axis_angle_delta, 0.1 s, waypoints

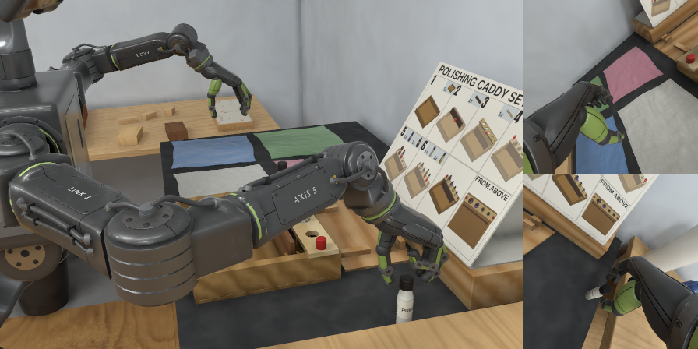R 593 -336 117, 0 0 -100, 100 -2 0, 38, tips 15 20 124, 23 74 125, 6 73 125, -10 41 66, -22 39 60. L 440 407 190, -1 0 -100, -100 0 1, 65, tips 15 -7 124, 21 -87 125, 4 -87 125, -13 -87 122, -28 -90 109. Base. Camera 244 -988 591, 18 91 -39, 98 -21 -5

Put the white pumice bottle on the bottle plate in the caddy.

right position: 0.0 0.0 -1.2; rotation: 0.15 -0.97 0.18 0.1; gripper: 3.8; thumb: 0.0 0.0 0.0; index: 0.0 0.1 0.0; middle: 0.0 0.0 0.0; ring: 0.0 0.0 -0.1; little: 0.0 0.1 -0.1
left position: -0.1 0.1 0.0; rotation: -0.83 0.55 0.09 0.4; gripper: 6.6; thumb: 0.0 0.0 0.0; index: 0.0 0.0 0.0; middle: 0.0 0.0 0.0; ring: 0.0 0.0 0.0; little: 0.0 0.0 0.0
base: 0.0 0.0 0.0
